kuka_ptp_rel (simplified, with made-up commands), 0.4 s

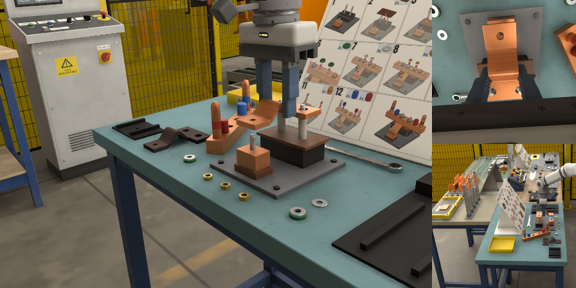R joints 33 40 80 0 59 -44, 586 -341 951, 1 0 -100, -19 98 0, 38. Torso joints 480. Base. Camera 253 -817 1120, 40 84 -36, 89 -45 -6

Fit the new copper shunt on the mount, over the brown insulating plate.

PTP_REL {A1 -0.01, A2 0.49, A3 0.43, A4 0.00, A5 -0.90, A6 0.00}
GRIP(0.0)
